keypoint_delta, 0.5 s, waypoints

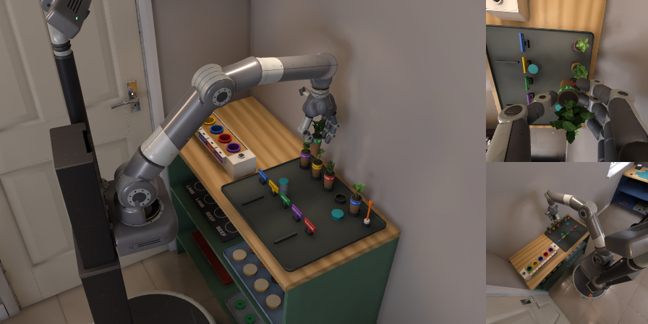R 261 1074 1489, 3 100 1, 87 -3 50, 34, tips 0 -28 175, 30 25 177, 0 29 178, -30 25 178. Base. Camera 1309, 0 62 78, 100 0 0

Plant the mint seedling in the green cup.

R352520633512499509487500494t500504499i500500500m500494499r500500500 B500500500
